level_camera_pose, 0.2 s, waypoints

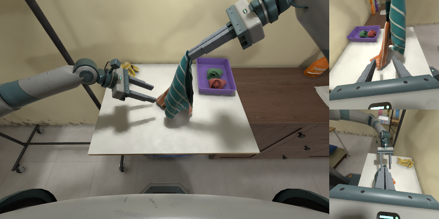R 86 269 380, -77 64 3, 4 1 100, 2. L -57 487 410, 78 61 15, 19 0 -98, 61. Base. Head 0 56. Camera 1446, 0 83 56, 100 0 0
R522567345423564503504501600002 L486622352578561515519500402061 B500500500 E500500

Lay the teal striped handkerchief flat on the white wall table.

R522567345423564503504501600000 L492626354578562513517500401061
